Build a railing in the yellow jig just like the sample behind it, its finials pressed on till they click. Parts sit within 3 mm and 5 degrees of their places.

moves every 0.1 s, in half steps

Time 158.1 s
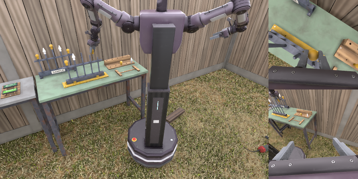C534 R666610608426550546553500585110e658536523 L402646622470593520555500584027e428532552

L444446432500478500500
L442448432500478500500
L442456432500478500500
L445464435498480500500
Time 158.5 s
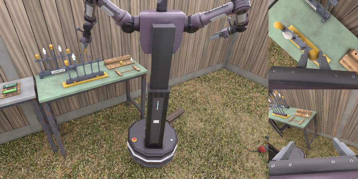C534 R667610608426550546553500585110e658536523 L389635607467593515540500592027e436524543

L455478448498484500500
L469490467500490500500
L484498483
L495500493500498502500
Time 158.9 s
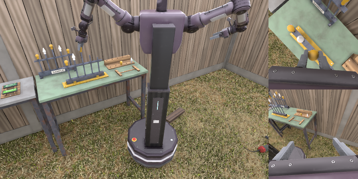C534 R666610608426550546553500585110e658536523 L382633599466593512532500595027e438522541

L500500498
hold
hold
hold
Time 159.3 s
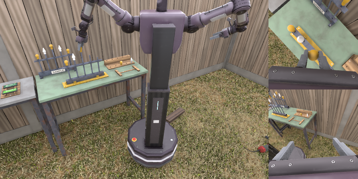C534 R667610608426550546553500585110e658536523 L382633599465593511532500595027e438522541

L498508498
L498518498500500498500
L500520498
L500520500
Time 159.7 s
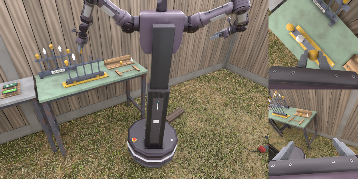C534 R666610608426550546553500585110e658536523 L382636599466594511532500595027e436524541

L500520500
L500518498
L500512498
hold
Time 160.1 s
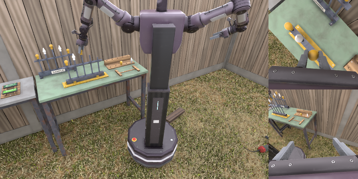C534 R667610608426550546553500585110e658536523 L382639599466593511531500595027e435525542

hold
hold
L498502498500500500525
hold
L500502498
